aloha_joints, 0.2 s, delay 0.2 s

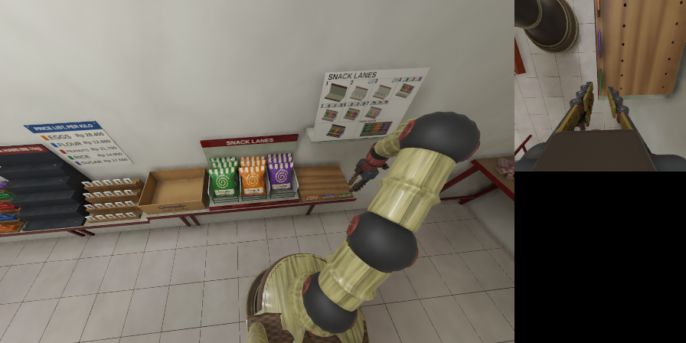R joints 40 32 13 94 0 41 -130, 500 -394 991, 0 1 -100, 100 1 0, 29. Torso joints 308. Base. Head -6 53. Camera 52 175 1792, 60 -6 -80, -10 -100 0
[0.698, 0.556, 0.232, 1.640, 0.001, 0.716, -2.276, 0.22, 0.308, 0.000, 0.000, 0.000, -0.100, 0.921]

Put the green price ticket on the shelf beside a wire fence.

[0.698, 0.558, 0.232, 1.638, 0.001, 0.715, -2.275, 0.22, 0.308, 0.000, -0.006, 0.000, -0.099, 0.921]
